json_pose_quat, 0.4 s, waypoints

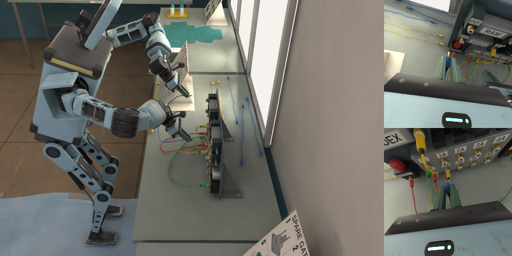R 552 -193 137, 65 -1 -76, -1 -100 0, 12. L 545 5 262, 65 1 -76, 0 -100 0, 12. Base. Camera 546 -1534 1218, 2 80 -61, 100 -1 1
{"right": {"position": [0.552, -0.193, 0.137], "rotation": [0.003, 0.939, -0.003, 0.344], "gripper": 0.012}, "left": {"position": [0.545, 0.005, 0.262], "rotation": [0.002, -0.939, -0.002, -0.344], "gripper": 0.012}, "base": [0.000, 0.000, 0.000]}

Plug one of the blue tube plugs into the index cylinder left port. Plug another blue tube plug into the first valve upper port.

{"right": {"position": [0.577, -0.185, 0.109], "rotation": [0.004, 0.938, -0.003, 0.347], "gripper": 0.000}, "left": {"position": [0.550, -0.026, 0.233], "rotation": [0.002, -0.939, -0.001, -0.345], "gripper": 0.000}}
